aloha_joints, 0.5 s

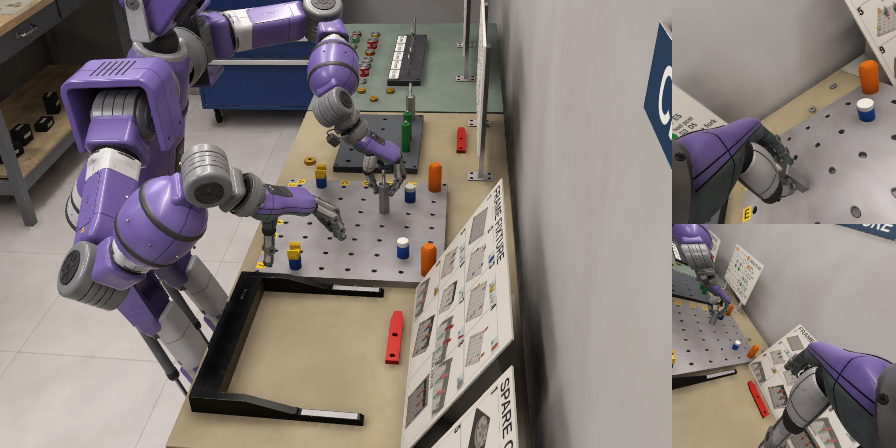R joints 20 59 36 114 90 -91 -20, 388 -383 244, 14 10 -98, 81 56 17, 96, tips 15 -12 123, 21 106 124, 4 106 125, -13 107 122. L joints 110 36 -115 118 42 -72 102, 473 92 64, 0 0 -100, -100 -9 0, 16, tips 15 -31 124, 24 -62 125, 6 -61 125, -10 -40 63. Torso joints 494. Base. Camera 626 -1335 924, -15 82 -55, 99 15 -6
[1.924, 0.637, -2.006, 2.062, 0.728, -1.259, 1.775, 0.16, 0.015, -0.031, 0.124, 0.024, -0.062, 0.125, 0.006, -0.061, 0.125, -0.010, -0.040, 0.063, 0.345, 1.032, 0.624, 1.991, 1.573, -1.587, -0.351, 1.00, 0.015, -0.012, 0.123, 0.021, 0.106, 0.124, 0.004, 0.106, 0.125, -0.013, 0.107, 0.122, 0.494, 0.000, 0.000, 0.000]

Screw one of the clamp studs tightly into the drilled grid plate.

[2.108, 0.756, -2.241, 1.969, 1.002, -0.498, 0.826, 0.00, 0.018, -0.060, 0.111, 0.021, -0.044, 0.118, 0.005, -0.047, 0.118, -0.010, -0.041, 0.058, 0.342, 1.030, 0.627, 1.992, 1.573, -1.589, -0.351, 1.00, 0.015, -0.012, 0.123, 0.021, 0.106, 0.124, 0.004, 0.106, 0.125, -0.013, 0.107, 0.122, 0.494, 0.000, 0.000, 0.000]
